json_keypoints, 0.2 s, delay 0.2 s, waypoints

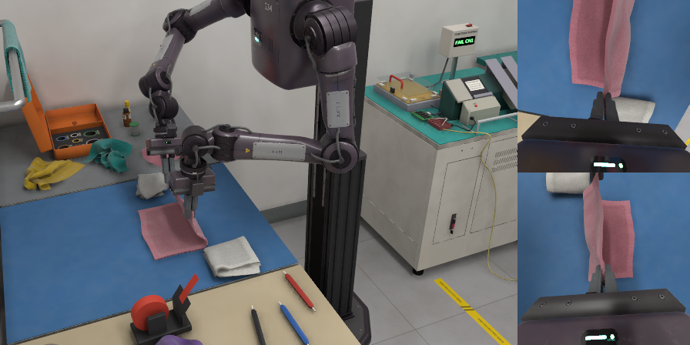R 404 -83 889, 12 43 -90, 99 0 14, 4. L 406 111 889, 13 0 -99, -99 0 -13, 3. Base. Camera 754 1335 1744, -35 -79 -50, -91 41 -1
{"right": {"points": [388.8, -134.2, 996.1, 391.9, -83.1, 887.0, 415.5, -83.1, 890.2]}, "left": {"points": [389.7, 111.1, 1007.9, 394.7, 111.4, 887.5, 417.1, 111.4, 890.5]}, "base": [0.0, 0.0, 0.000]}

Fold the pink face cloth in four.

{"right": {"points": [427.3, -135.4, 970.1, 422.6, -84.1, 861.2, 442.6, -84.2, 862.2]}, "left": {"points": [427.7, 109.7, 982.3, 423.3, 110.0, 862.0, 443.3, 110.1, 862.9]}, "base": [0.6, -0.1, 0.000]}
